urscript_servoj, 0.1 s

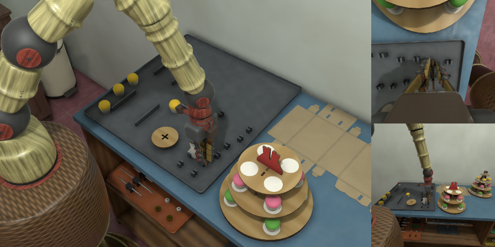R joints 34 34 10 117 -1 19 54, 437 -279 844, 0 -1 -100, -100 -4 0, 16. Torso joints 251. Base. Camera -144 -846 1899, 45 50 -74, 68 -73 -7
servoj([0.5998, 0.5982, 0.1668, 2.0364, -0.0092, 0.3321, 0.9387])
rq_move(224)
set_torso([0.251])
set_base([0.000, 0.000, 0.0000])

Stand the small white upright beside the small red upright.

servoj([0.5994, 0.5971, 0.1670, 2.0375, -0.0095, 0.3318, 0.9391])
rq_move(255)
set_base([0.000, 0.000, 0.0001])
